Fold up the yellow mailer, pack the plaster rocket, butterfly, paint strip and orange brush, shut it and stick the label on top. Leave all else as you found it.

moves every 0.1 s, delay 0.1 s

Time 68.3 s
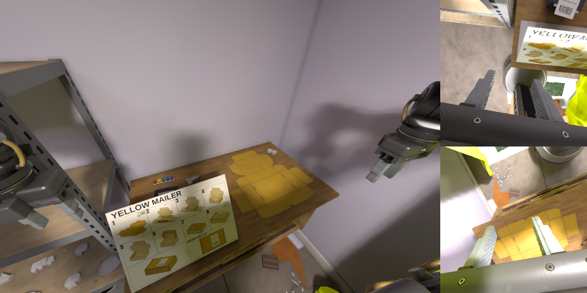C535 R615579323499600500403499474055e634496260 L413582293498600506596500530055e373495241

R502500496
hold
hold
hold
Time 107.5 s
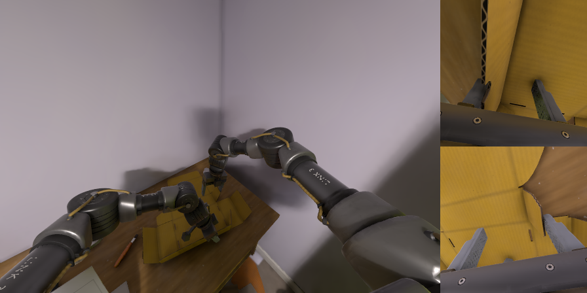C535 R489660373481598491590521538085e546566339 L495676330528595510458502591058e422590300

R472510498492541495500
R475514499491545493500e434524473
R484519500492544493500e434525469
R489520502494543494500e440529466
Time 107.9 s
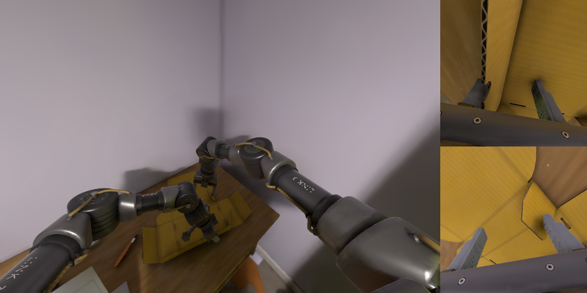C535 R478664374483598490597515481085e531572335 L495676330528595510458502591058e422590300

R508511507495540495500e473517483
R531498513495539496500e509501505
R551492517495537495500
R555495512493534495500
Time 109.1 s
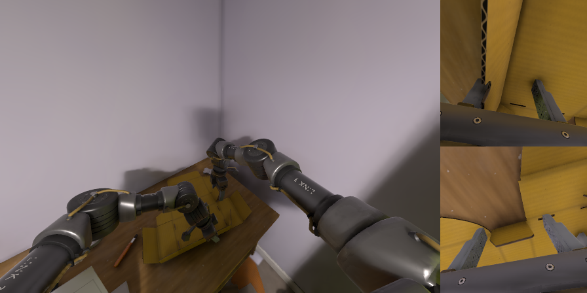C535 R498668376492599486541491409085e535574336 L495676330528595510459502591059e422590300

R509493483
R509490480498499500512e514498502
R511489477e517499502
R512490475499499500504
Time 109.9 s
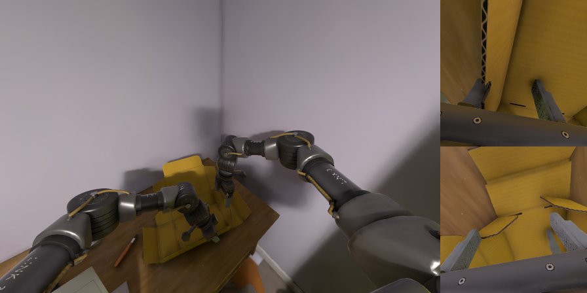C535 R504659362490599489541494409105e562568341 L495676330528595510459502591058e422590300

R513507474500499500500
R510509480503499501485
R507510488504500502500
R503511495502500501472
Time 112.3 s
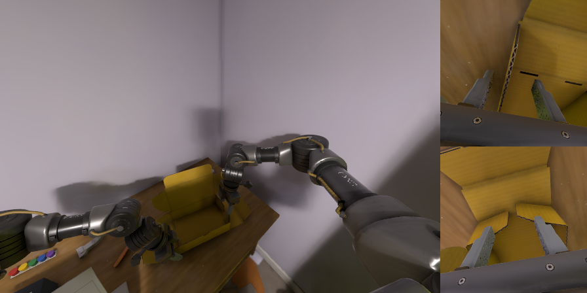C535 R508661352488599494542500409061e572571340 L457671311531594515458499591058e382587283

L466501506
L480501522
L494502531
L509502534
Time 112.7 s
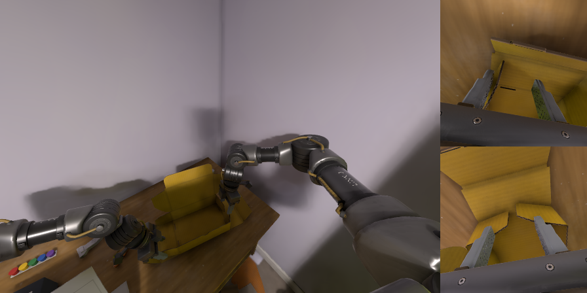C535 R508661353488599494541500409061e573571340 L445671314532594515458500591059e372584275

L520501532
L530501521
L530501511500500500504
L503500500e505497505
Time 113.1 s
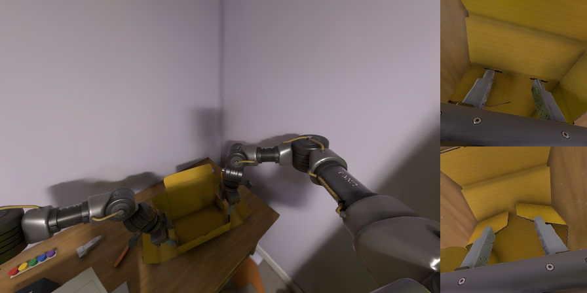C535 R508661352488599494541500409061e573571340 L453671325531594514458500591058e380584282

L470499493500499500515
L450497488
L447495488500500500517
L454494498
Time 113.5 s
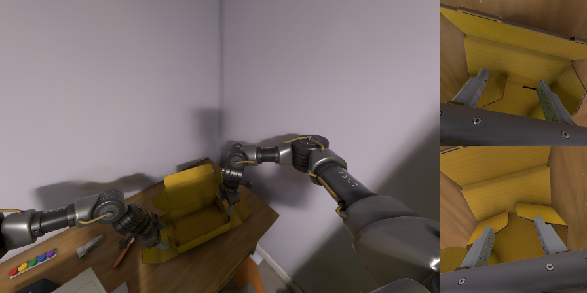C535 R508661352488599494542500409061e573571340 L441670322531594515457500591080e375582279

L463495510
R502512496 L480499521
L497504524500500500496
L514509517
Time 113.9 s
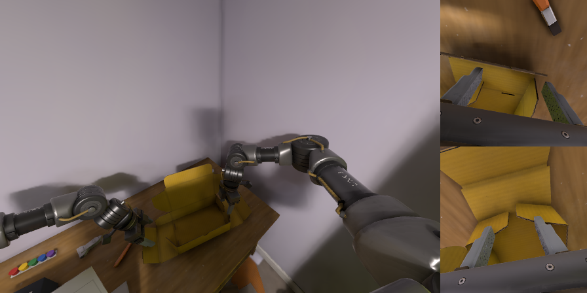C535 R508661352488599494542500409061e573571340 L429668328532594515458500591091e369579274

L523511506500500501485e522507520
L526508492
L522504483499500502485
L520502479498500504500
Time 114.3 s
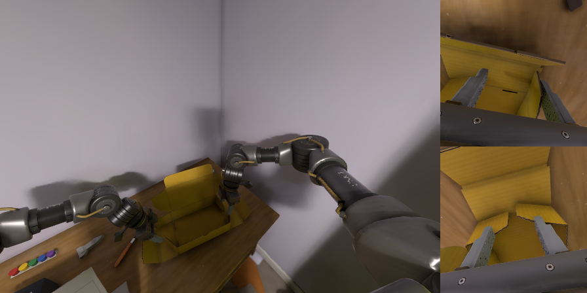C535 R508661352487599494542500409061e573572339 L436671328531594515458500591069e373581278

L518501482498500506500
L513501489498500504500
hold
hold
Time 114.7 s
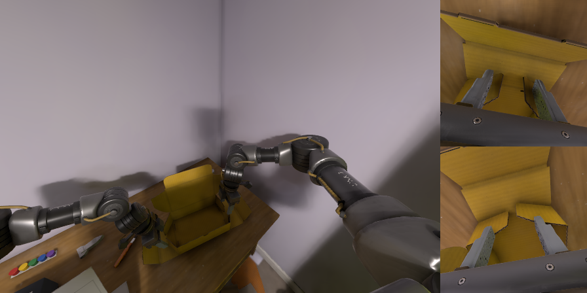C535 R508661352488599494542500409061e572572340 L442671322525596512458499591061e377581281

hold
hold
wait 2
L502502500
hold
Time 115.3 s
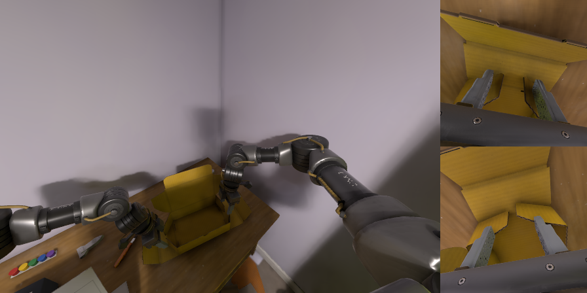C535 R508661352488599494542500409061e573572340 L442671322525596512458500591060e377582281

hold
hold
L510501504499500502500
L519501509499500503500
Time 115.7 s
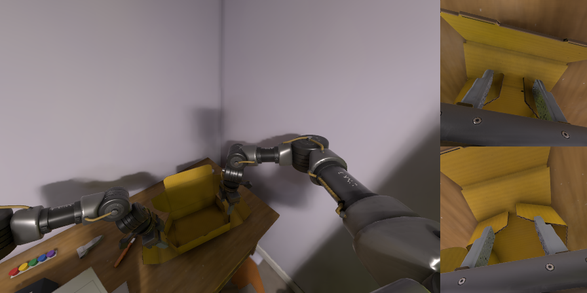C535 R508661352488599494542500409061e573572340 L443671322525596512458500591060e377582281

L525501512499500503500
L525502511499500503500
L525502511498500503500
L523501510498500503505
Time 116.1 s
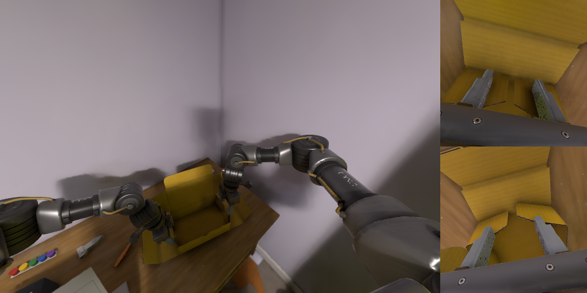C535 R508661352488599494542500409061e573572340 L450672326522597511458500591060e386582288

L521501509e527498516
L517501507500500500527
L511501505
L506501503500500500532
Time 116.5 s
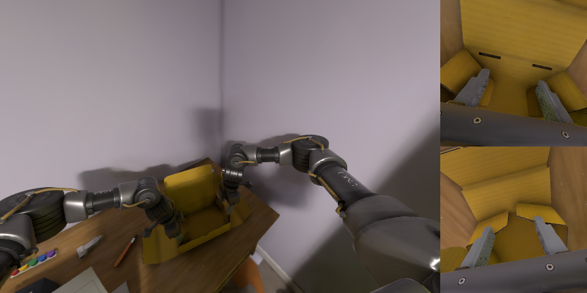C535 R508661352488599494541500409061e573572340 L458672330519598509458500591079e396581294

L504501501
L503501501
hold
L501501500500500500490
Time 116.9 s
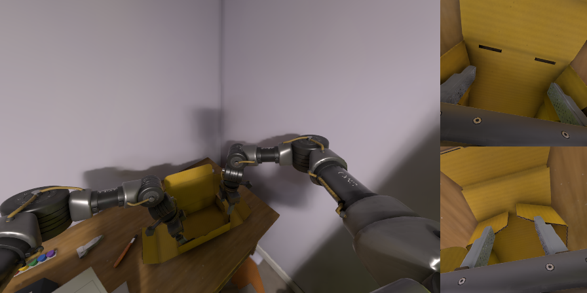C535 R508661352488599494542500409061e573571340 L460671331519598509458500591110e398581295

L499501499500500500490
L495502497500500500490
L487502493500500500490
L478501489500500500490
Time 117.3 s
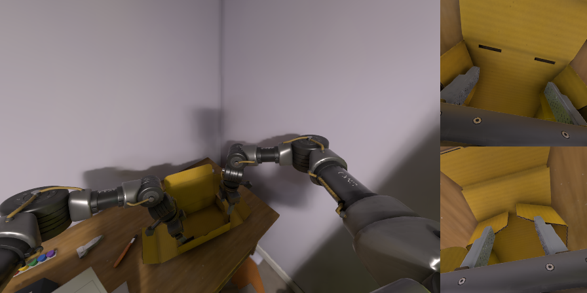C535 R508661352488599494542500409061e573571340 L460671331519598509458500591100e397581294

L465498483500500500466
L459493481501503501464
L473479487505517506500e480477493
L494466497509532511489e504464511
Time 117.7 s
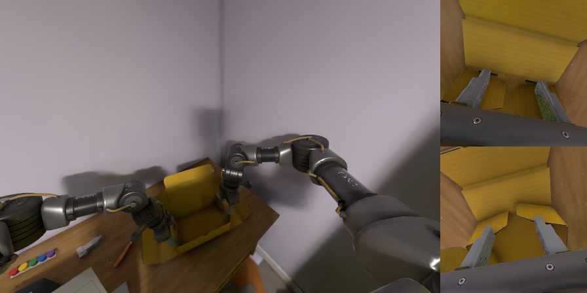C535 R508661352488599494542500409061e573571340 L447670325519598510459499591061e385580288

L509466503511540515500
L511476505510542517500
L509487504508543519500
L505495503506542520500
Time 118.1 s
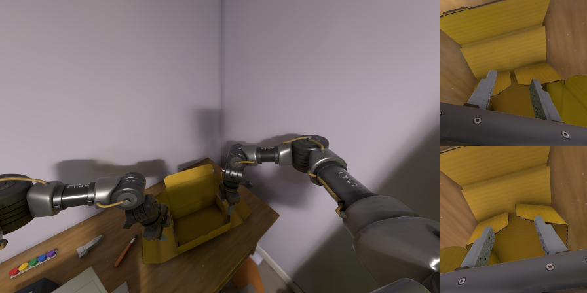C535 R508661352487599494542500409061e572572340 L447658324508598517509483598051e388567293

L504499503506541519500
L505501504506541519500e529489514
L506507506507538520500e533495513
L506514508508534521491e533506513
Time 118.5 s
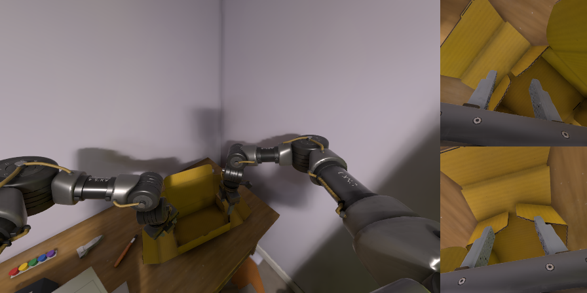C535 R508661352488599494542500409061e573571340 L449656326494596526566485573051e401561299

L504525509507524517500e528520508
L501533507506514512472
L500536505504506507500
L502534502502502503477
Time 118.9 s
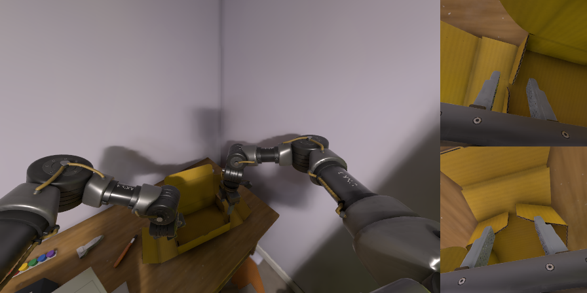C535 R508661352487599494542500409061e572572339 L450667330482590540591499542027e415569303

L502524500
L501515500500499500489
L501511499
L501510499
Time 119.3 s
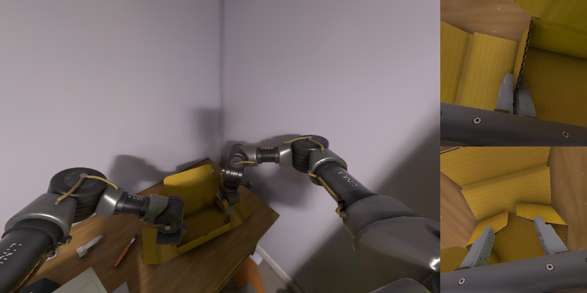C535 R508661352488599494542500409060e573572340 L450675330481589541591500542003e416575303

L500511499
hold
L500512499
L500512499
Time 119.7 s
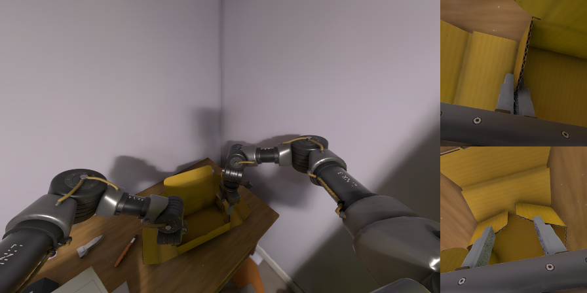C535 R508662353488599494542500409060e572572340 L450675331481589541591500542003e415575303

L500512499
hold
hold
R499504497499499501492
R498498499499500502481
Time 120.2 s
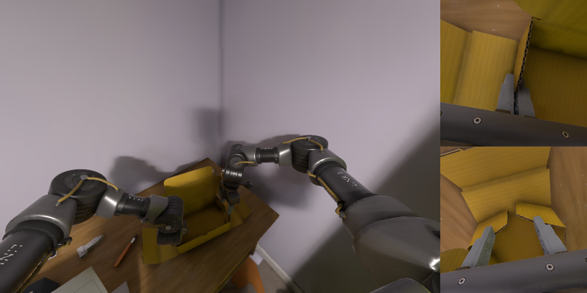C535 R508662353488599494542500409060e572572340 L450676331481589541591500542003e415576303

R498492501499500503500 L500511499500500500500
R501489505499500503500
R515498510499500504511
R527513514498500504500
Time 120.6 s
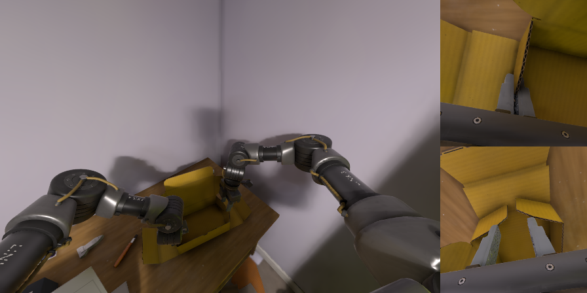C535 R508658353485599493542500409040e575570340 L450676331481589541591500542003e415576303

R523533510
R508544503e491524497
R489534494e478519500
R478516490
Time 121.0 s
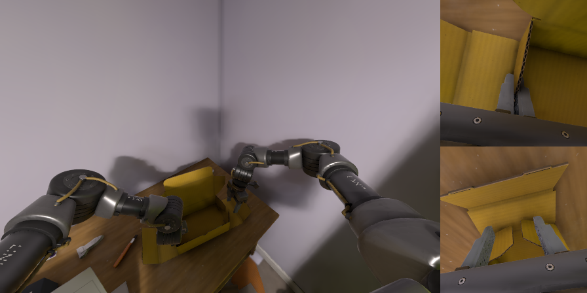C535 R515668357481598491542500409060e580576338 L450676330481589541591500542003e414576302

R474503488
R475502487
R473502488
R474502489500500500505
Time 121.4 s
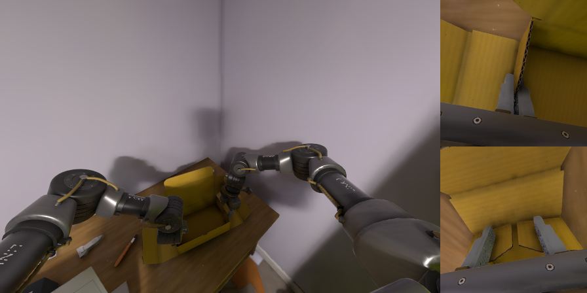C535 R506672352481598492542500409060e573579338 L450676331481589541591500542003e415576303

R477502490
R483502492500500500527
R490502495
R495502497500500500537
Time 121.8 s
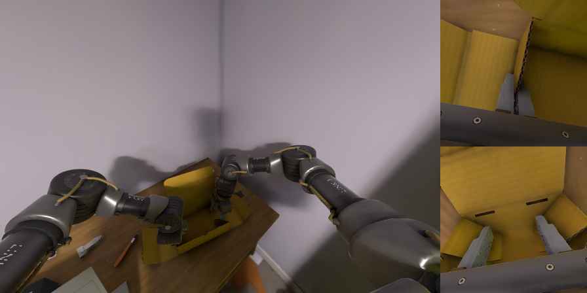C535 R497672348481598492542500409073e566581338 L450676331481589541591500542003e415576303

R497502499
R498502499
R498502499
R498502499500500500490
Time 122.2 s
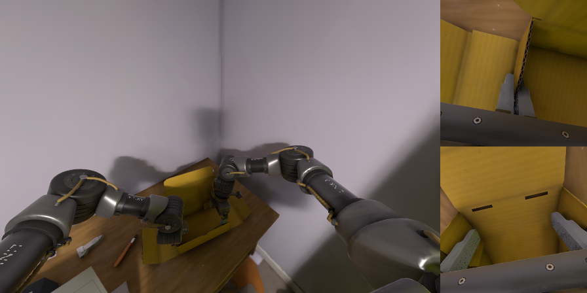C535 R496672348482598492542500409109e564581338 L450676331481589541591500542003e415576303

R500502500500500500490
R504501502499500500490
R513501506499500500490
R523501511500500500462
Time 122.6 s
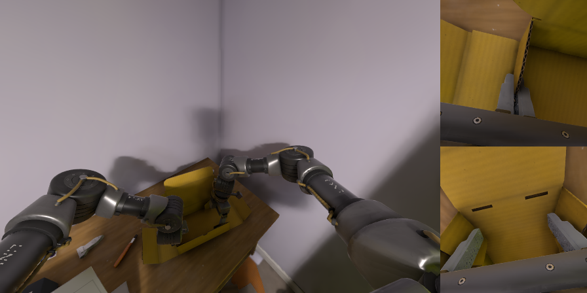C535 R496672348481598492542500409098e565581338 L450676331481589541591500542003e415576303

R536499516
R543495520501497500465e526489500
R536488516504483500500e518482502
R524481510508468500478e510475503
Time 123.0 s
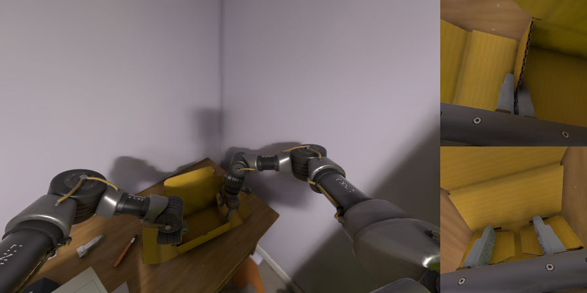C535 R509671353481598492543501410051e575578338 L450676331481589541591500542003e415576303

R516477506511459500500
R516476507511457500486
R520482508510458499500
R525487511510457499493
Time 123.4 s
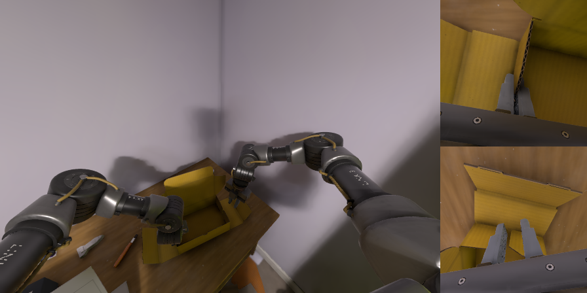C535 R517661357484599497581511443017e582568339 L451676331481589541591500542003e415575303

R532494515510456499500
R537500518510457499490e516487496
R540504518510457498500
R537507517509459498500
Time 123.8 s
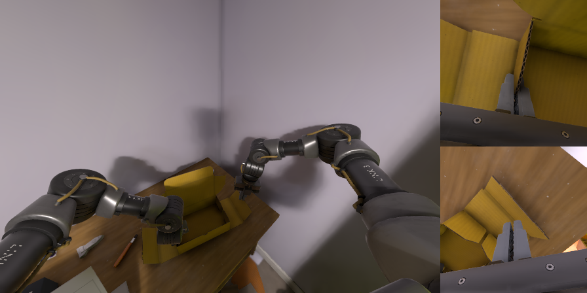C535 R529657362486599502599514501000e590560337 L450675331481589541591500542003e415575303

R526519512506471499500
R514533507503485500500
R503539502500495501500
R498536500499499503500
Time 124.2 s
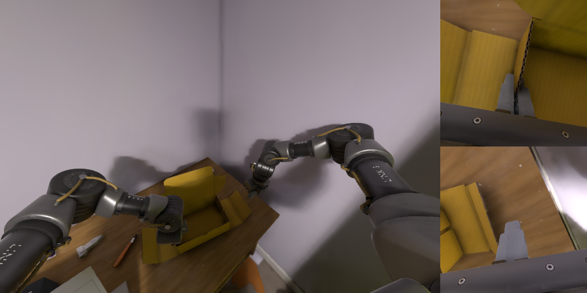C535 R541664368486599505590511542000e596561335 L450675331481589541591500542003e415575303

R497523499
R499510499
hold
hold
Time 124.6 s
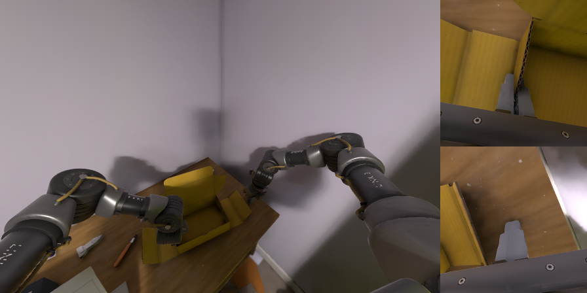C535 R540673367483598504589514543000e595568335 L450675331481589541591500542003e415575303

hold
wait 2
R499501499
hold
hold
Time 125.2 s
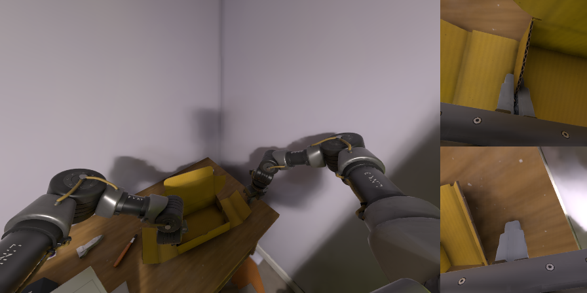C535 R540673367483598504589514542000e595568335 L450675331481589541591500542003e415575303

hold
R489506495500499505500
R477509489501499508500
R472509486502499507500
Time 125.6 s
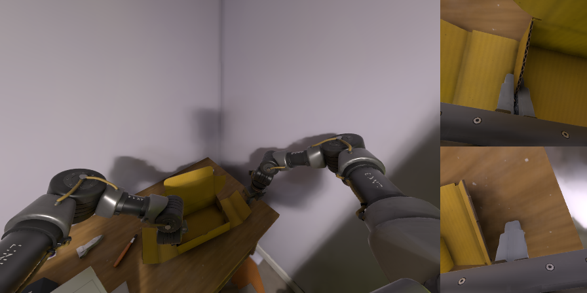C535 R537674366479598504588518543000e595568335 L450675331481589541591500542003e415575303

R473503488503499504500e485507504
R477499490e483503505
R482497492502500501500e487500504
R486495494502500502500
